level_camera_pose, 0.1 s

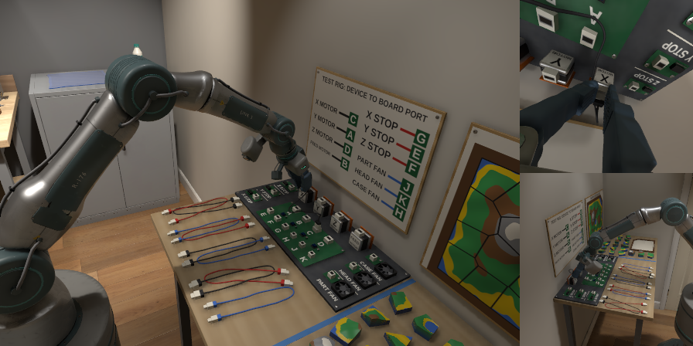R 155 555 929, 39 87 32, -59 -3 81, 15. Base. Camera 628, 2 49 87, 100 -5 0
R539639482539587532441497581015 B500500500

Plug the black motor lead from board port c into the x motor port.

R539642482537588530441497581000
